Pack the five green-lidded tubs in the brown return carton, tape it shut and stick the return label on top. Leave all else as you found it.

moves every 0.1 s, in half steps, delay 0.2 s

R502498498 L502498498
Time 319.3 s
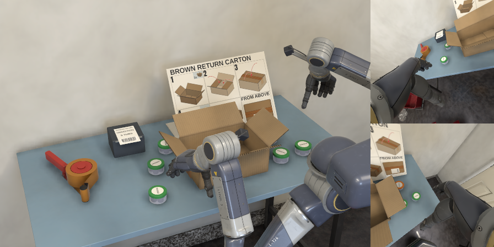C531 R598696614485599504554505584096t515488623i521606624m504606625r487607622l472604602e662675578 L502708522501599516566511426096t515512623i521394624m504394625r487393622l472396602e526728457

hold
R502502498500500502500
R500506498498500504500
R498508496494498508500e504504502
R494512494493498510500e510500503
R490516493491498515500e514500503
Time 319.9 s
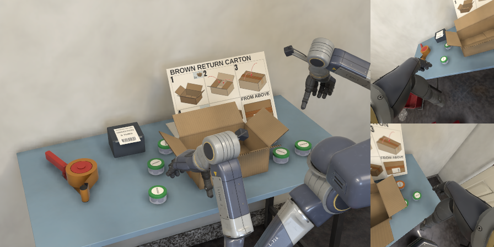C531 R598697614483599503554507584096t515488623i521606624m504606625r487607622l472604602e663676578 L502708522501599516566511426096t515512623i521394624m504394625r487393622l472396602e526728457

R487520489489498517500e514506503
R487522485485498519500e516510503
R483518481481498523500e520504505 Le502498502
R481520479479500527500e524508505
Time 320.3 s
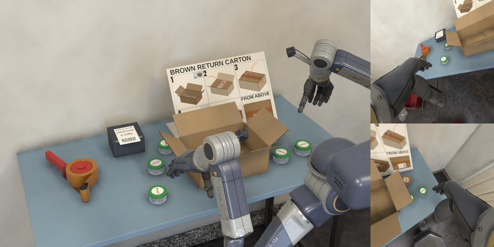C531 R594701612472596495551520584096t515488623i521606624m504606625r487607622l472604602e666677579 L502708522501599516566511426096t515512623i521394624m504394625r487393622l472396602e526728457

R479520475478502529500e526508505 Le504500500
R478518469474504531500e528512505
R476512463470506534500e530508504
R478510461466508536500e532514504
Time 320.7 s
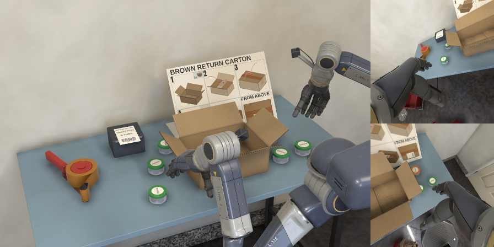C531 R589706606453586479545543578096t515488623i521606624m504606625r487607622l472604602e671678580 L502708522501599516566511426096t515512623i521394624m504394625r487393622l472396602e525728457

R478498459460510538500e536514504
R478490455456514540500e540514502
R480482455452518541500e542514500 Le496500502
R484470457448520541500e542512500
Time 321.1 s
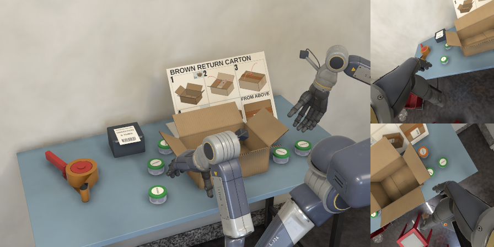C531 R582706597430561463534574558096t515488623i521606624m504606625r487607622l472604602e679681581 L502708522501599516566511426096t515512623i521394624m504394625r487393622l472396602e527728457

R488458461442522541500e544514498
R492446466438524541500e544518496
R497436476432526540500e544518494
R505430488428528538500e546518492
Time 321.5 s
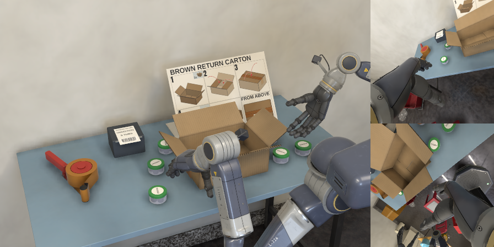C531 R577695587409513461510599511096t515488623i521606624m504606625r487607622l472604602e691685580 L502708522501599516566511426096t515512623i521394624m504394625r487393622l472396602e526728457

R514424499424528536500e548518489
R521420511420530536500e547516487
R529422526416530535500e551522483
R540426540412528533500e549524481
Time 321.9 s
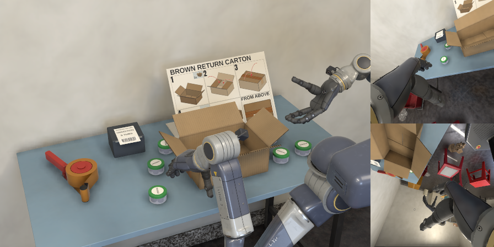C531 R578677588405471488479587456096t515488623i521606624m504606625r487607622l472604602e702688578 L502708522501599516566511426096t515512623i521394624m504394625r487393622l472396602e526728457

R549432551410526533500e549522479
R557442561408524531500e547522477
R564456569406524531500e545524476
R568470572404522531500e545522474
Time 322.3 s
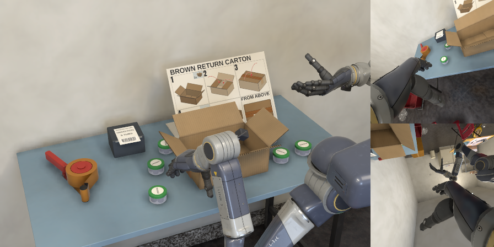C531 R587663599414457529453541422096t515488623i521606624m504606625r487607622l472604602e710691575 L502708522501599516566511426096t515512623i521394624m504394625r487393622l472396602e526728457

R572488572403518529500e545520472
R576502570403514529500e539520472
R576516566405514529500e538520470
R573528558407512529500e534520470
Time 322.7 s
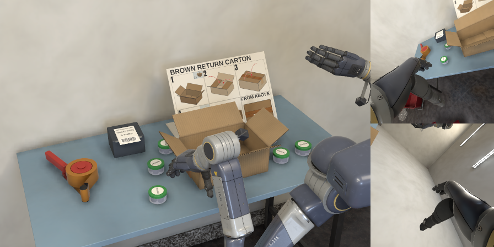C531 R604659619431482570440460431096t515488623i521606624m504606625r487607622l472604602e723696567 L502708522501599516566511426096t515512623i521394624m504394625r487393622l472396602e526728457

R571538550407510529500e534520468
R568548540409508529500e532516468
R566554531413508529500e532514466
R565558521417508526500
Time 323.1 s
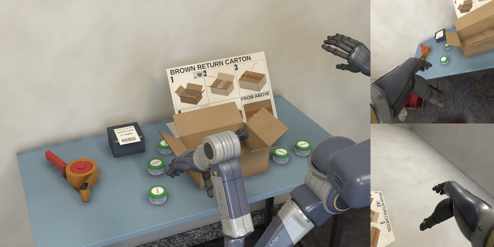C531 R618668630436517575448418475096t515488623i521606624m504606625r487607622l472604602e729698562 L502708522501599516566511426096t515512623i521394624m504394625r487393622l472396602e526728457

R563560511421508524500
R562558501423508522500
R562556493427508520500
R559554485431508518500e530496462
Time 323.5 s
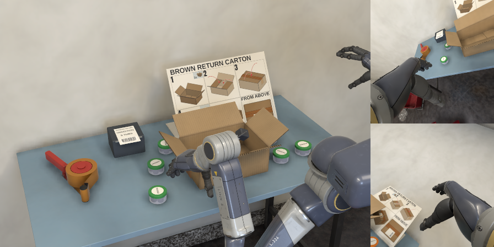C531 R634684634433551555469414541096t515488623i521606624m504606625r487607622l472604602e738701552 L502708522501599516566511426096t515512623i521394624m504394625r487393622l472396602e526728457

R555552479435508517500e528496462
R553546473441506515500e526492463
R548540469447506513500e524492463
R544534466450506511500e522490465
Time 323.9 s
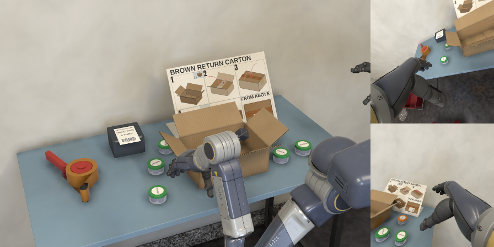C531 R645695630428562532481438576096t515488623i521606624m504606625r487607622l472604602e743701545 L502708522501599516566511426096t515512623i521394624m504394625r487393622l472396602e526728458

R540530464454506508500e520490467
R534526464460504508500e516488471
R528520466466502508500e515490473
R524514471472502505500e511496477
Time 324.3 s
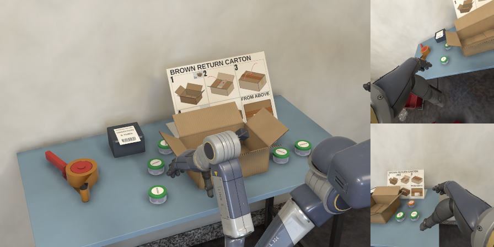C531 R654703621424564512489469594096t515488623i521606624m504606625r487607622l472604602e748699537 L502708522501599516566511426096t515512623i521394624m504394625r487393622l472396602e526728458

R519510475478502503500e507498484
R513508481484502503500e505496488
R507504488490500503500
R506500492
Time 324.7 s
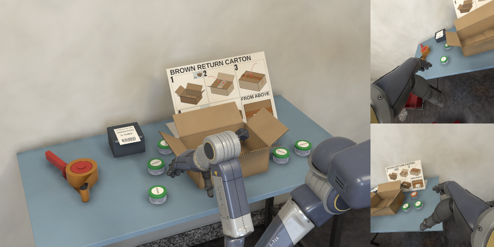C531 R659706615421562501492488599096t515488623i521606624m504606625r487607622l472604602e751698531 L502708522501599516566511426096t515512623i521394624m504394625r487393622l472396602e526728458

R502500496498500500500
hold
hold
hold
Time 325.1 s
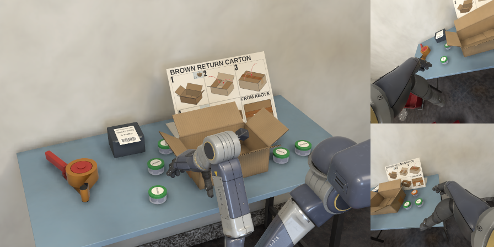C531 R659707614421561499492492599096t515488623i521606624m504606625r487607622l472604602e751698530 L502708522501599516566511426096t515512623i521394624m504394625r487393622l472396602e526728458

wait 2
R502498498
hold
R502498496
hold
R500498498
hold
R500490498e500490502 L502492498e500492500
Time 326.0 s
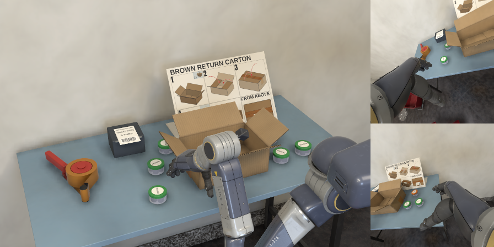C531 R659707614421561499492492599096t515488623i521606624m504606625r487607622l472604602e752698530 L502708522501599516566511426096t515512623i521394624m504394625r487393622l472396602e526728458

R502476498e500476500 L502476498e500478500
R502462498e500464500 L500462498e500462500
R502452498e500456502 L500452498e496452500
R500446498e500452504 L502446498e492450502
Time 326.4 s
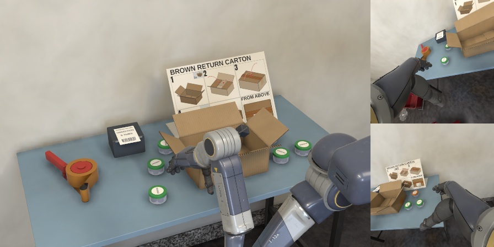C531 R659703614421561499492492599096t515488623i521606624m504606625r487607622l472604602e752695530 L502704522501599516566511426096t515512623i521394624m504394625r487393622l472396602e526726458

R500450498e500454504 L502452498e494454502
R500460498e500462502 L500462500e500462500
R502464498e500464500 L500462498e502464500
R502462498e500462500 L500460498e502462500
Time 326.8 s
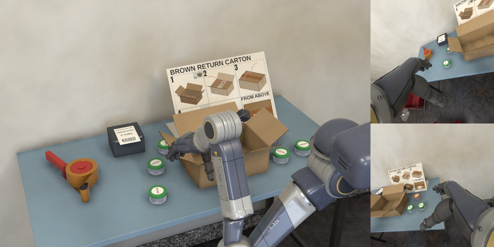C531 R659691614421561499492492599096t515488623i521606624m504606625r487607622l472604602e752683530 L502693522501599516566511426096t515512623i521394624m504394625r487393622l472396602e525713458

R500466498e498464500 L502468498e506466500
R500480498e498476500 L502482498e510482499
hold
hold
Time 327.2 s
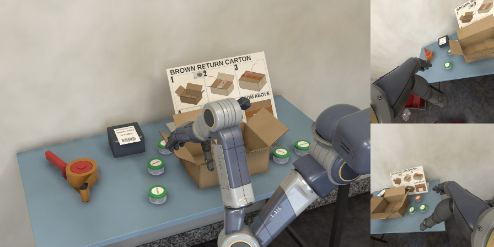C531 R659685614421561499492492599096t515488623i521606624m504606625r487607622l472604602e752677530 L502686522501599516566511426096t515512623i521394624m504394625r487393622l472396602e525707458

hold
hold
hold
B503501501
B510502503
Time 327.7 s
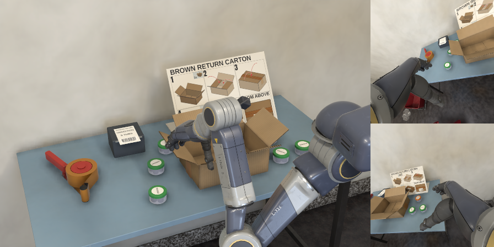C531 R659685614421561499492492599096t515488623i521606624m504606625r487607622l472604602e752676530 L502686522501599516566511426096t515512623i521394624m504394625r487393622l472396602e526706458

B519504505
B529505508
B538507510
B545509512
